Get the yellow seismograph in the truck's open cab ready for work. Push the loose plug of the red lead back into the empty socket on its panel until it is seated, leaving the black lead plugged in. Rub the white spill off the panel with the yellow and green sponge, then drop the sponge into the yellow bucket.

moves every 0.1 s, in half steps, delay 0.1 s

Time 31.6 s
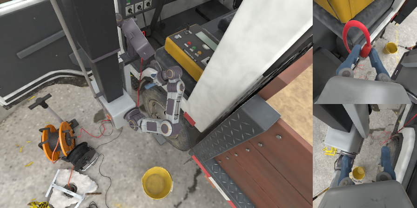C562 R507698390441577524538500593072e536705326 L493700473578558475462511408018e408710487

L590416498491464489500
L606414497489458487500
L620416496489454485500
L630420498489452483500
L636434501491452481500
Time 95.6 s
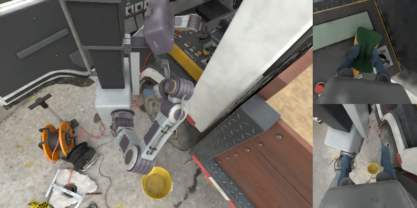C562 R511645345464577553583500556072e499653276 L603688449564577503504500400021e513656457

L498542524
L495528540
L490518563
L485514577
L477510586
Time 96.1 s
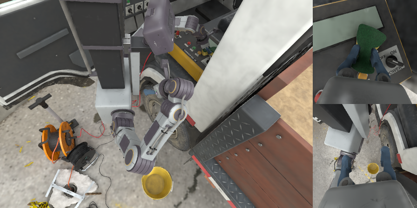C562 R511645345464577553583500556072e499653276 L603694455564576502504499400021e512659463

L473508584
L471508574
L474508558
L488508527
L504506496
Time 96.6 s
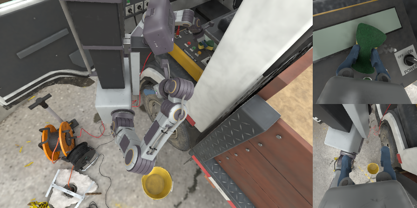C562 R511645345464577553583500556072e499653276 L598694468564576502504499400021e507660471

L518506463
L524506440
L527506418
L524506406500502502500
L518506407
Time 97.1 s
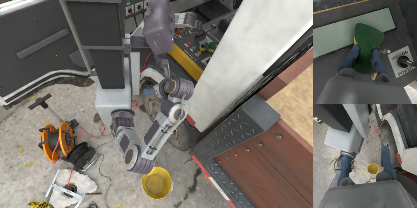C562 R511646346464577553583500556072e499653276 L601694461564577503505500400021e509660467

L511506421
L506506462
L498506506
L493506549
L487506575
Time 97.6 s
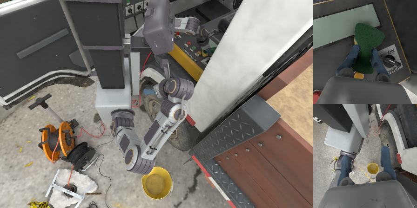C562 R511646345464577553583500556072e499653276 L603694451564577503504500400021e513658462

L480506589
L474506592
L471506578
L472506562
L486506529
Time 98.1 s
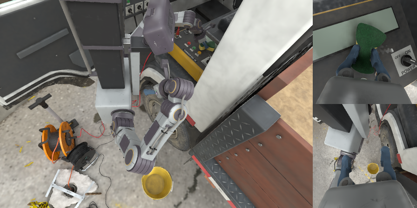C562 R511645345464577553583500556072e499653276 L599694466564577502503500400021e508660469

L502506498
L516506465
L524506440
L527506418
L524506404
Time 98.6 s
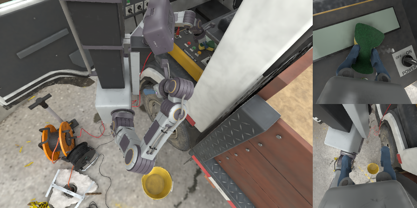C562 R511646346464577553583500556072e499653276 L600694464564577503504501400021e508660468

L518506407
L511506417
L506506441
hold
L501506482
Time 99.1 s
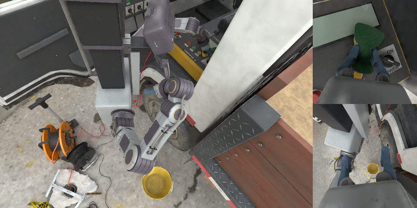C562 R511646346464577553583500556072e499653276 L603694449564577503504501400021e513658461

hold
hold
hold
hold
hold
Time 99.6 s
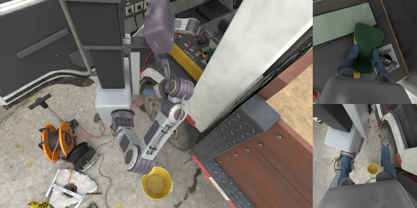C562 R511646346464577553583500556072e499653276 L603694448564577503504500400021e513658461

L499506516
L496506538
L492506565
L485506585
L478506594
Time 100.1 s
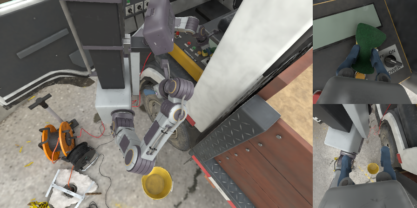C562 R511645345464577553583500556072e499653276 L603694453564577502503500400021e512659462

L474506592
L471506580
L474506562
L486506531
L502506498
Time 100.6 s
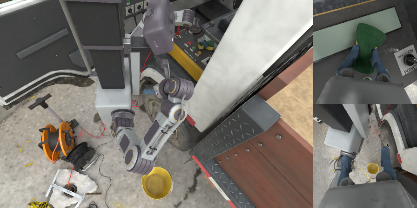C562 R511645345464577553583500556072e499653276 L598694468564577502503500400021e507660470

L516506465
L524506438
L527506418
L524506404
L518506407
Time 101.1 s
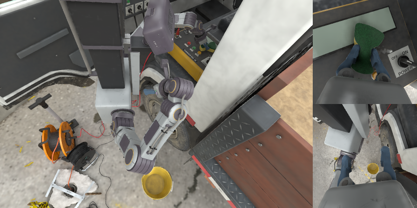C562 R511646346464577553583500556072e499653276 L601694460564577503504501400021e509659467

L511502417
L506482439
L499458460
L494432468
L488414467
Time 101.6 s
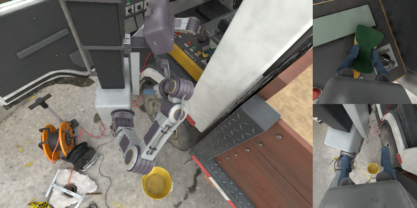C562 R511646345464577553583500556072e499653276 L603691448563577502504500400021e513657459

L481414451
L474424440
L472440436
L472454442
L481470459e486478473
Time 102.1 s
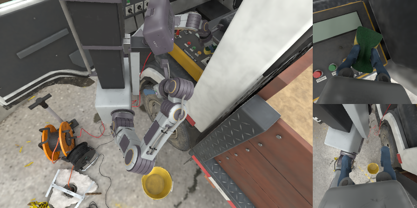C562 R511645345464577553583500556072e499653276 L599676438564577502504500400021e512650450

L488484477
hold
hold
hold
hold
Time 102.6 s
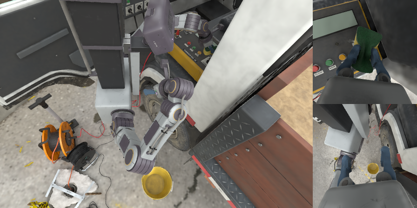C562 R511645345464577553583500556072e499653276 L597674434563577502504500400021e510648447

L504504506500510500500
L509506513500520500500
L516512525500534502500
L520516535500542502500
L525524541500548502500
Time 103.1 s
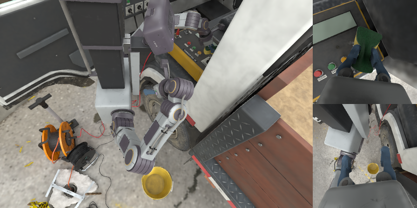C562 R511645345464577553583500556072e499653276 L598675436563578496493500400021e510648449

L527528544500550502500
L527534544500550502500
L525540543500550502500
L520548537502546502500
L514552529502542502500
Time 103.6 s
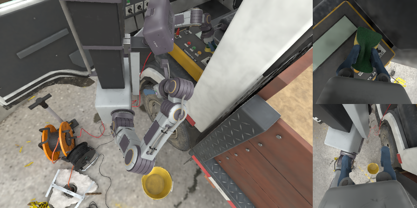C562 R511645345464577553583500556072e499653276 L603681444556579476461500408021e514654452

L509554519500536502500
L507554514500530502500
L505552508
L504546502
L513534489
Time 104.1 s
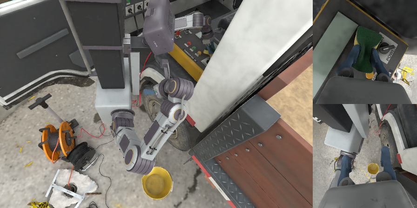C562 R511645345464577553583500556072e499653276 L605691448549580465443500418021e518660454

L523526477
L530518468
L528512468
L509510489
L487508513
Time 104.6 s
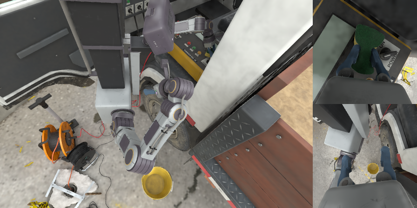C562 R511646346464577553583500556072e499653276 L609694444549580465442500419021e521663452

L466508534
L457506543
L466506532
L487506511
L515506481
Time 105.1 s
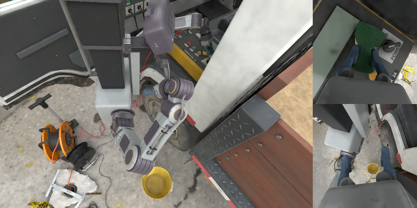C562 R511646345464577553583500556072e499653276 L604694449550579464442500419021e517661458

L535506460
L539506455
L534506462
L509506487
L485506513
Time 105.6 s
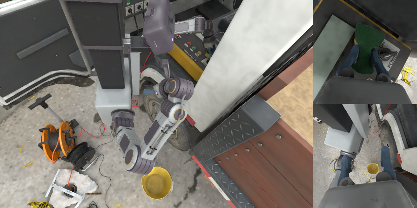C562 R511646346464577553583500556072e499653276 L609694444549580465442500419021e522663452

L464506536
L455506545
L466504534
L487504511
L517506481
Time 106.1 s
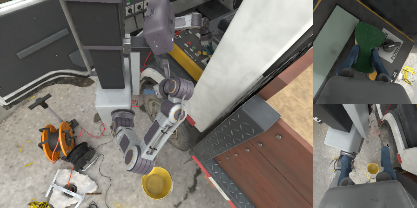C562 R511646345464577553583500556072e499653276 L604694449550579464442500419021e517661458

L535506460
L539506455
L534506462
L509506487
L485506513
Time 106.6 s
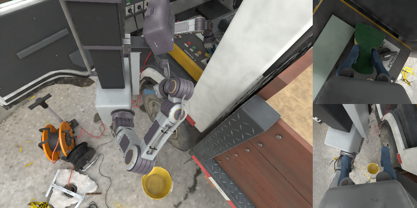C562 R511646346464577553583500556072e499653276 L609694444549580465442500419021e522663451

L464506536
L455506545
L466506534
L487506509
L517506481
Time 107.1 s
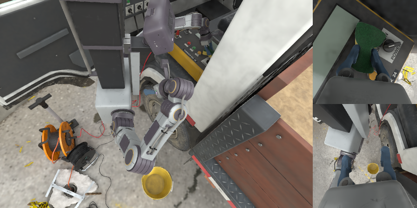C562 R511646345464577553583500556072e499653276 L604694449550579464442500419021e517661458

L535506460
L539506457
L534506462
L509506487
L485506513
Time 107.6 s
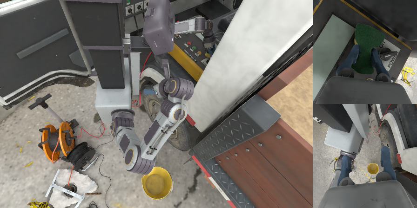C562 R511646346464577553583500556072e499653276 L609694444549580465442500419021e522663451

L464506534
L455502545
L458480539500498502500
L471456520500496502500
L479430485500488500500
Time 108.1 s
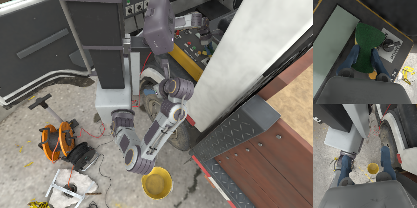C562 R511646345464577553583500556072e499653276 L603693450549579465442500418021e517661458

L481414455500478500500
L475414427500468498500
L470424412500464498500
L468440408500464498500
L471456418500468498500
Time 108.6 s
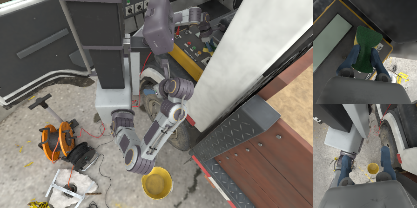C562 R511645345464577553583500556072e499653276 L599678440555579473456500410021e513653454

L478472443500478498500
hold
L495494486500494500500
hold
hold
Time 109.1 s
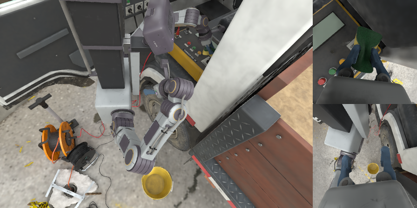C562 R511645345464577553583500556072e499653276 L595674431559578480468500405021e510649452

hold
L479506489502504502500
L458512477506508504500
L433518462508512505500
L417522451510514507500
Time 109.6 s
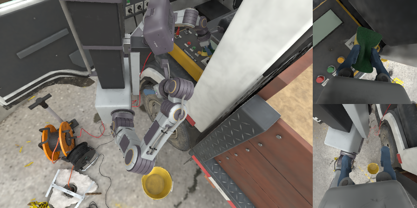C562 R511645345464577553583500556072e499653276 L592675429558579481466502406021e508649453

L408526444511516509500
L402532440511518509500e462490529
L400536438511518509500
L400542436511518509500
L400548434513516509500
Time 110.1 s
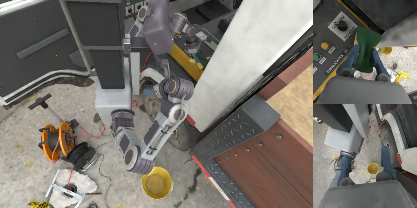C562 R511645345464577553583500556072e499653276 L575680418552583481457507410021e501647459

L399552432513516509500
L399556432513516509500
L401560430513516509500
L403562428513514509500
L407564426513514511500
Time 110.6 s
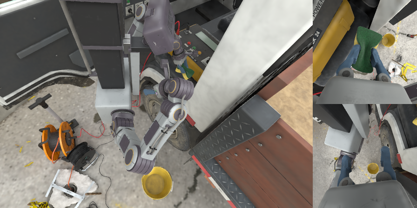C562 R511645345464577553583500556072e499653276 L556690405546587483448512416021e498646461

L409566424513514511500
L413566423513514511500
L423562429513512511500
L436554438511510509500
L455538457
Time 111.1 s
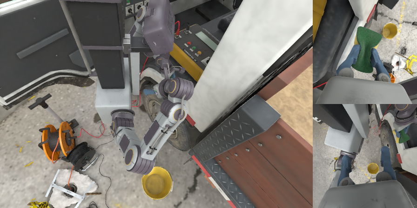C562 R511646345464577553583500556072e499653276 L540702391540591488440516421021e500644453

hold
hold
hold
hold
hold
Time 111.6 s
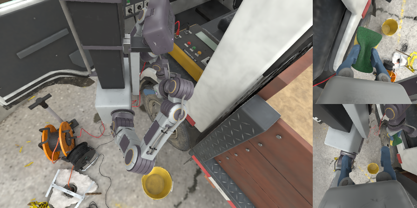C562 R511646345464577553583500556072e499653276 L535706387538592489438516423021e502643448

B500499499
B501494491
B501485476
B502473458
B502463444
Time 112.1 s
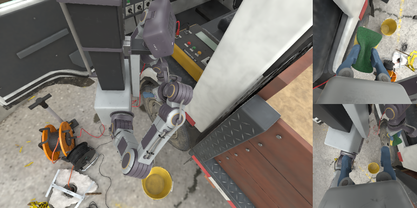C562 R510646340466577555585500553072e497653273 L536706381537592487435516426021e504643444

B503457435
B503454430
B502455431
B502460438
B502468450
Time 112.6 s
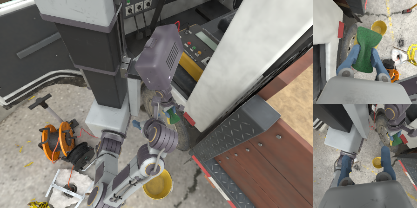C562 R502645307480577561595500531072e474653246 L537706340533592479419516443021e521643412

B502478466
B501489483
B502494489
B506489480
B511478463
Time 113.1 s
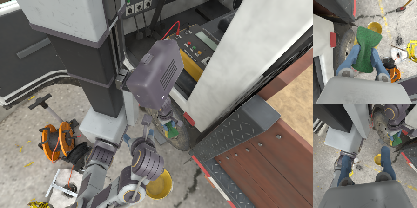C562 R497646295486577563598500522072e461653235 L535706325531592476414516451021e526643394

B515467446
B518460435
B519457430
B518458431
B517462437
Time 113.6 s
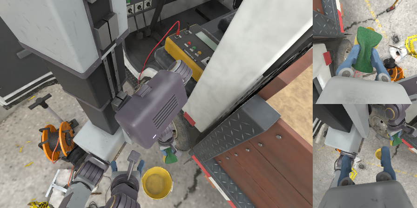C562 R489645269499577564600500501072e443653220 L532706290525592470406516470021e537643364

B514469449
B510478464
B505489481
hold
hold
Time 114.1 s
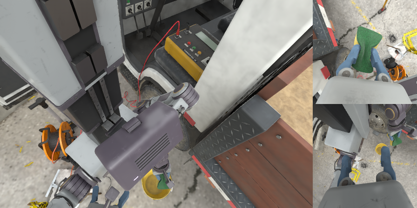C562 R479645253508577564599500487072e425653209 L526706268521592467403516484021e541643336

hold
hold
hold
hold
R500502500 L500502500
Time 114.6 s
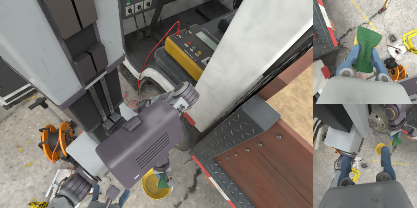C562 R480646254508577564599500488072e425653209 L526706269521592467403516483021e541643336

R500510500e500510500 L500510500e500510500
R500520500e500520500 L500520500e500520500
R500532500e500534500 L500532500e500532500
R500542500e500544500 L500542500e500544500
R500554500e498552500 L500554500e500552500
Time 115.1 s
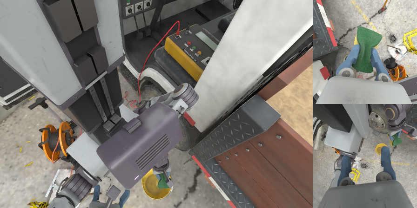C562 R480649254508577564599500488072e425655209 L526709268521592467403516483021e541645336

R500564500e496558500 L500564500e502558498
R500568500e494560498 L500568500e502560498
R500568500e494560498 L500568500e504560496
R500560500e498558500 L500560500e502558498
R500558500e500558500 L500558500e500558500
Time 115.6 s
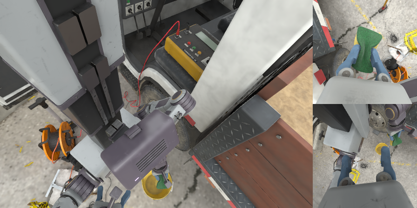C562 R480661254508577564599500488072e424666209 L526721268521592466403516483021e541655335

R500556500e500558500 L500556500e500558502
R500560500e500558500 L500560500e500560500
R500558500e500558500 L500558500e500558500
R500556500e500558500 L500556500e500558502
R500558500e500558500 L500558500e500558502
